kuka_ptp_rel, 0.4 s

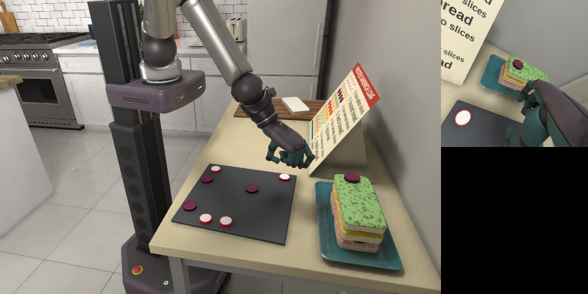R joints 43 46 27 111 19 -9 -46, 542 -136 100, 0 0 -100, 100 -6 0, 30, tips 16 15 107, 16 78 108, 6 43 74, -9 40 66, -21 39 59. Torso joints 768. Base. Camera 683 -800 522, -40 78 -47, 90 44 -4

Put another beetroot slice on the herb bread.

PTP_REL {A1 8.50, A2 5.39, A3 3.17, A4 9.62, A5 -3.18, A6 -14.86, A7 1.99}
GRIP(30.6)
